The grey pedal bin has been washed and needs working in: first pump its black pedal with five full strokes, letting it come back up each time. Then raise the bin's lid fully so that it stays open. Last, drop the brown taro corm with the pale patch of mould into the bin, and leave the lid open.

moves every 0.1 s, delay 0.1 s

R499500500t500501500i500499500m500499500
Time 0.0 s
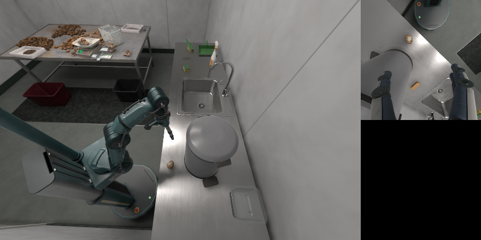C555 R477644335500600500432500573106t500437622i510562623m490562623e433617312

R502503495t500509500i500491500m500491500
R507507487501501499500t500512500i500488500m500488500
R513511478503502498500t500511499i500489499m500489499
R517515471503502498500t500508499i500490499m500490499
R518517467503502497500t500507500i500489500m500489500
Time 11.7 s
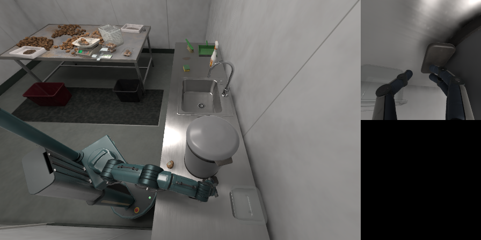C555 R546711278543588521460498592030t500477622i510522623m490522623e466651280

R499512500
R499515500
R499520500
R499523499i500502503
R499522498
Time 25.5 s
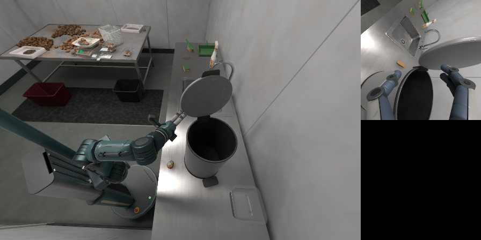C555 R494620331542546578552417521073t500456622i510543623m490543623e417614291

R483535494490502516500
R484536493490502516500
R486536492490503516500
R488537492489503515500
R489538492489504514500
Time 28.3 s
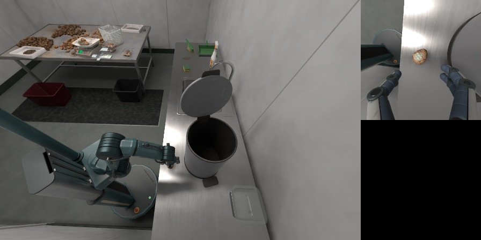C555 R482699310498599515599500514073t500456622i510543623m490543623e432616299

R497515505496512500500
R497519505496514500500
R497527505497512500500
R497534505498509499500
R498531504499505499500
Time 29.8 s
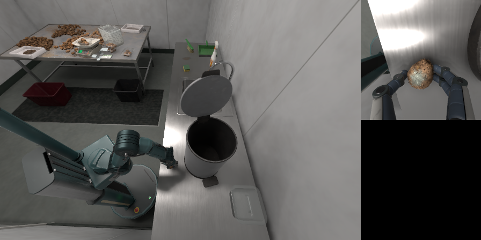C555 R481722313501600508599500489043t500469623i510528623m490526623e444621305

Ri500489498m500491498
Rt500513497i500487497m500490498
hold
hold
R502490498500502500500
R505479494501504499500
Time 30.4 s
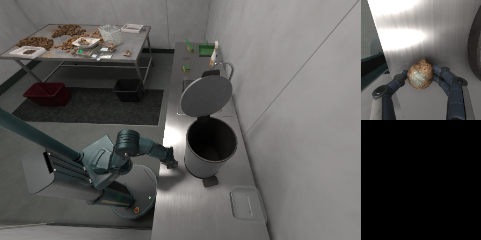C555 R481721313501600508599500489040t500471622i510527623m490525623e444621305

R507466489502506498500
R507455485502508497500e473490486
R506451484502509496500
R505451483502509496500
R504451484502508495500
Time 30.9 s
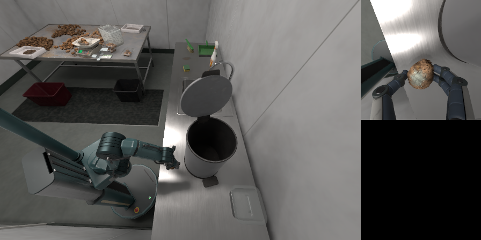C555 R485700306508599511597495475040t500471622i510527623m490525623e432616300

R504451485502508494500
R504451486502509494500
R504451487502509493500
R504450489502509491500
R506450490503509491500
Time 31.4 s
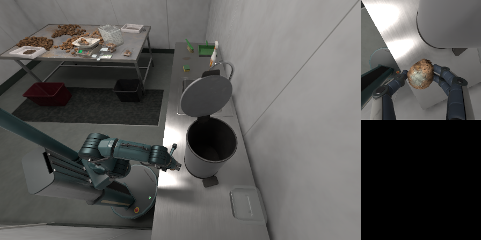C555 R488675299520597512591486461040t500471622i510527623m490525623e420614297

R508450492503509490500
R510451495503509489500
R513452498504509489500
R516453501504509488500
R521455505505509487500
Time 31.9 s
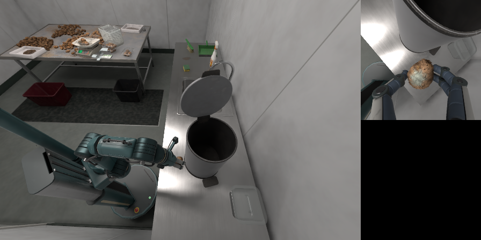C555 R494647295541590513578473444040t500471622i510527623m490525623e417614298

R525458509506509487500
R531465514506509487500
R536473519505509487500
R540488524505508490500
R541502527505506492500
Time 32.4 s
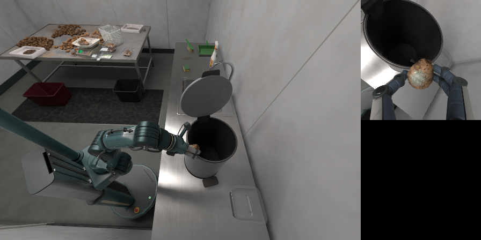C555 R510626300563577512559462429040t500471622i510527623m490525623e427615301

R538516526504505495500
R533527524502504498500
R529534522501502500500e515505508
R525537520501501501500
R519535515500501502500
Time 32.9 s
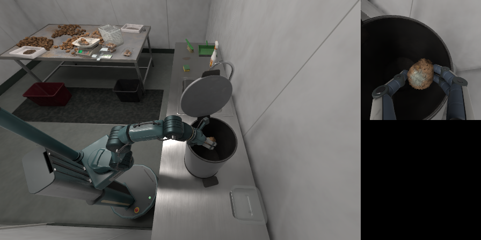C555 R530636314569572511550464422040t500471622i510527623m490525623e438617307

R513530511499501502500
R508522508500501502500
R504514505
R501507502
hold
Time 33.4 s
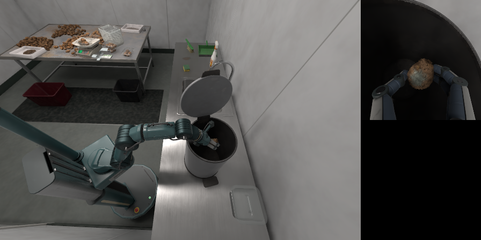C555 R539651320566574510550466421040t500471622i510527623m490525623e444620310

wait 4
R498499499
hold
hold
hold
Rt500507499i500494499m500495499
Rt500501500i500499500m500499500
Rt500499500i500502500m500502500
Rt500498500i500503500m500503500
Rt500497500i500504500m500504500
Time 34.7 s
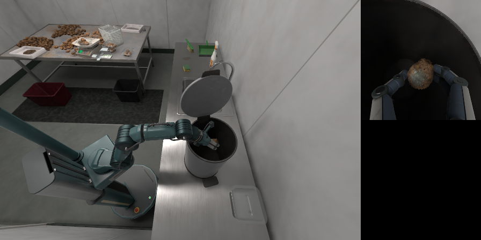C555 R539652320567574510550466421042t500469622i510528623m490525623e444620310

Rt500495500i500505500m500507500
hold
R498499499t500499500
hold
hold
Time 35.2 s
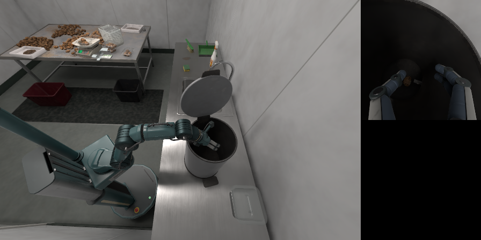C555 R538652320567574510550466421054t500465622i510533623m490533623e444620310

R497493500t500494500i500507500m500507500
R494484500
R489473499m500506500
R484462498
R480456497
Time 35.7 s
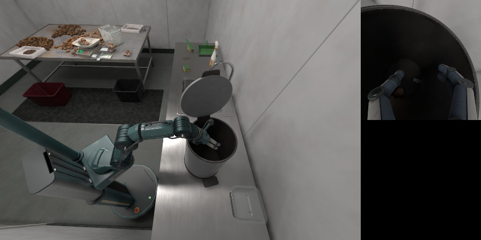C555 R537647320566574510550466421064t500460622i510539623m490538623e443619310

R478456497
R474459497
R471461497
R471467496
R474477496e517509501
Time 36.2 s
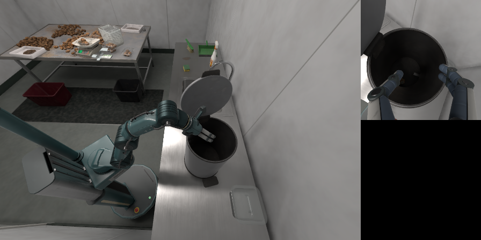C555 R524622318567574510550466421066t500459622i510540623m490540623e444620311

R482487497e520511502
R492496499e511506502
Re503501500
hold
hold
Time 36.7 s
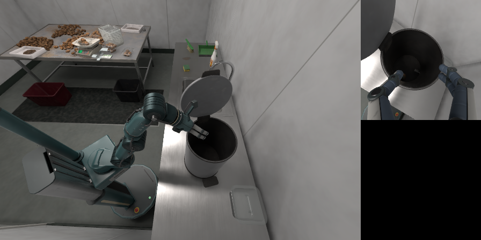C555 R516615317567574510550466421066t500459622i510540623m490540623e450623311

hold
hold
hold
hold
hold
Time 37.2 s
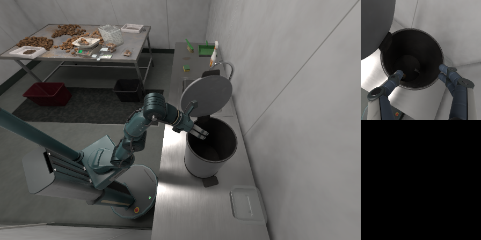C555 R516615317566574510550466421066t500459622i510540623m490540623e450623311

hold
hold
hold
hold
hold
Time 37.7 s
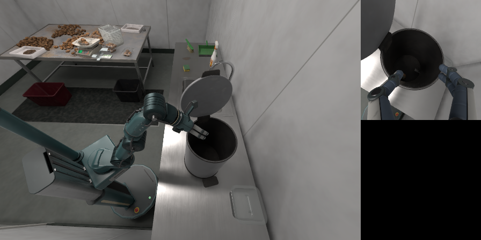C555 R516615317566574510550466421066t500459622i510540623m490540623e450623311

done
